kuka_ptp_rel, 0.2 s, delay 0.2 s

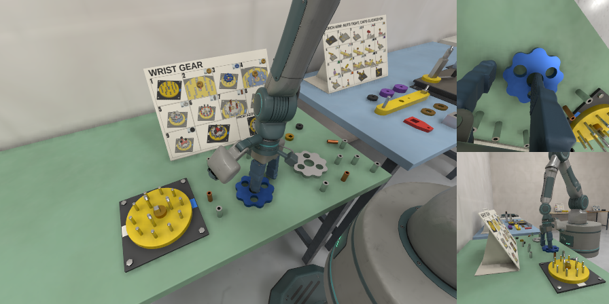R joints -6 34 133 38 17 -34, 406 87 20, -3 18 -98, -5 98 18, 64. Torso joints 230. Camera 175 368 499, 57 -45 -69, -65 -76 -4

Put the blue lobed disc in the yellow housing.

; hold
